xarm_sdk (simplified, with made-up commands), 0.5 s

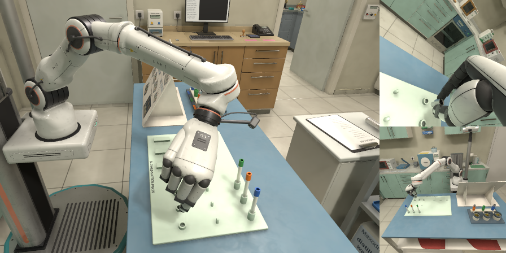R 509 -532 82, -28 3 -96, -32 -95 6, 1, tips 21 50 176, 23 80 178, 9 64 89, -14 60 80, -31 60 72. Base. Camera 440 -939 541, 15 84 -52, 99 -16 4
arm.set_servo_cartesian([509.4, -531.8, 81.7, 176.2, 15.7, -19.7])
arm.set_gripper_position(6)
arm.move_thumb(21.4, 49.7, 176.1)
arm.move_index(23.0, 79.8, 177.6)
arm.move_middle(9.5, 64.0, 89.3)
arm.move_ring(-14.4, 60.1, 79.8)
arm.move_little(-31.3, 59.6, 72.1)
base.move(0.0, 0.0, 0.0)

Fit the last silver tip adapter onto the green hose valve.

arm.set_servo_cartesian([542.4, -425.4, 109.6, 176.0, 15.8, -10.5])
arm.set_gripper_position(0)
arm.move_thumb(22.6, 59.9, 172.8)
arm.move_index(24.5, 70.7, 174.6)
arm.move_middle(9.4, 64.0, 89.0)
arm.move_ring(-13.9, 59.7, 80.4)
arm.move_little(-30.8, 59.6, 71.9)
base.move(0.0, -0.1, 0.0)
